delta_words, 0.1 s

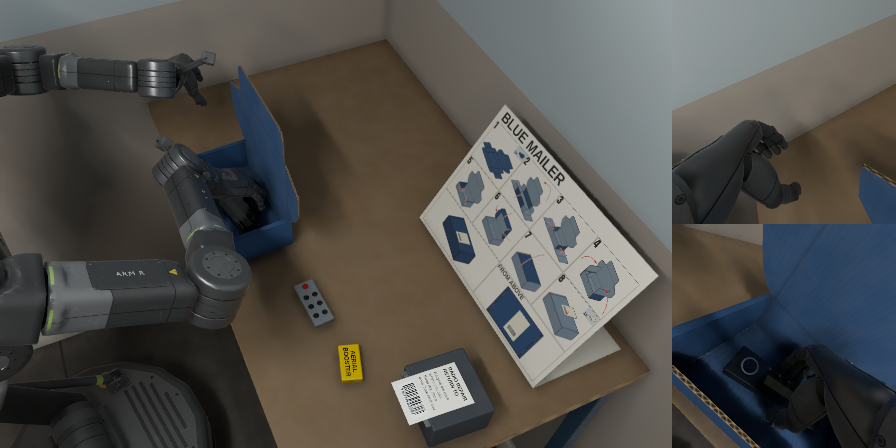R -210 1059 893, -1 100 0, 79 0 61, 56, tips 15 11 124, 21 83 125, 4 82 125, -13 83 121, -28 85 109. L -300 949 1138, 27 92 27, 29 20 -94, 52, tips 15 -13 124, 21 -80 126, 4 -80 125, -13 -80 121, -28 -82 109. Base. Camera 1941, 0 78 62, 100 0 0

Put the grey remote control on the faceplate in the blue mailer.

R left 1 up 31 near 1 open 1t500500500i500500500m500500500r500500500l500500500 L right 0 tipaway 0 open 1t500500500m500500500r500500500l500500500
